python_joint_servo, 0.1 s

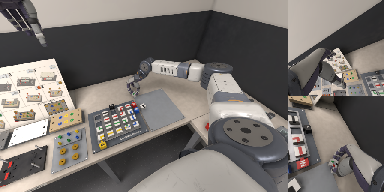R joints 67 59 -78 82 89 -52 -6, 600 -339 888, -16 3 -99, 88 45 -13, 26, tips 15 25 124, 23 66 125, 6 65 126, -10 40 66, -21 40 59. L joints 111 5 -72 65 69 -97 56, 624 -30 1295, 0 0 -100, -100 0 0, 96, tips 15 12 123, 21 -106 124, 4 -106 125, -13 -107 122, -28 -104 102. Torso joints 717. Base. Camera 114 -49 1430, 56 -42 -71, -61 -79 0
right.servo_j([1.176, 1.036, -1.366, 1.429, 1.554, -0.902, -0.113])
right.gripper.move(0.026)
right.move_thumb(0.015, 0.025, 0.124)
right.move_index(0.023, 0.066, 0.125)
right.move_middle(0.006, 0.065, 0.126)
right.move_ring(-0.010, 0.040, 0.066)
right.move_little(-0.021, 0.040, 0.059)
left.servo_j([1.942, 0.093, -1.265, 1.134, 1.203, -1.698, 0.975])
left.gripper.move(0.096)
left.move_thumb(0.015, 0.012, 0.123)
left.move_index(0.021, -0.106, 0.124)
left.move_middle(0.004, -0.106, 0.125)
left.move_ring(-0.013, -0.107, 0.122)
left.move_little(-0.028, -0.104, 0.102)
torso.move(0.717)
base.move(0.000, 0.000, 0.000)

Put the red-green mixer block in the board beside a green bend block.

right.gripper.move(0.010)
right.move_thumb(0.016, 0.033, 0.123)
right.move_index(0.023, 0.064, 0.125)
right.move_middle(0.006, 0.063, 0.124)
right.move_ring(-0.010, 0.040, 0.063)
right.move_little(-0.021, 0.040, 0.056)
